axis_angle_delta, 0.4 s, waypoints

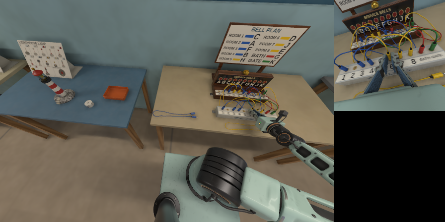R 452 -365 75, 87 0 -49, 0 -100 1, 13. Base. Camera -11 144 686, 54 7 -84, 13 -99 0

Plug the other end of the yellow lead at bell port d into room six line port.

position: -0.1 0.0 -1.5; rotation: 0.45 0.89 0.11 0.1; gripper: 0.0
base: 0.0 -0.1 0.0
